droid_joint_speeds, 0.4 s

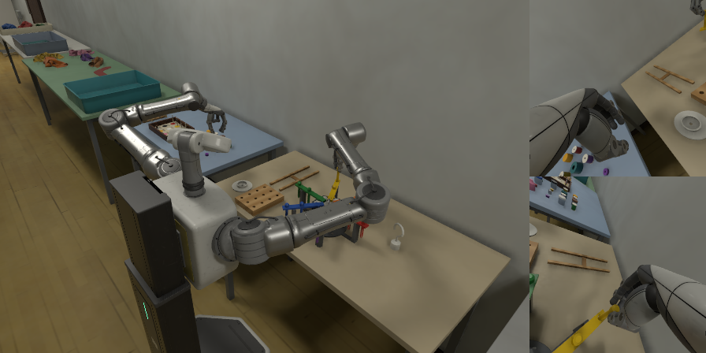R joints 88 43 -63 90 87 -65 13, 730 -23 184, 2 -2 -100, 60 80 0, 12, tips 16 35 135, 25 64 135, 7 63 135, -11 43 68. L joints 103 121 -86 125 98 -64 25, 472 522 247, 0 0 -100, -100 4 0, 28, tips 15 -28 134, 26 -73 136, 7 -73 135, -11 -43 71. Torso joints 563. Base. Camera -362 -841 952, 54 66 -52, 77 -64 -1

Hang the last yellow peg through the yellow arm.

[-0.14, -0.01, -0.05, 0.07, -0.13, 0.11, 0.03, 0.92, 0.000, 0.000, 0.000, 0.000, 0.000, 0.000, 0.000, 0.000, 0.000, 0.000, 0.000, 0.000, 0.00, 0.00, 0.00, 0.00, 0.00, 0.00, 0.00, 0.72, 0.000, 0.000, 0.000, 0.000, 0.000, 0.000, 0.000, 0.000, 0.000, 0.000, 0.000, 0.000, 0.000, 0.000, 0.000, 0.000]
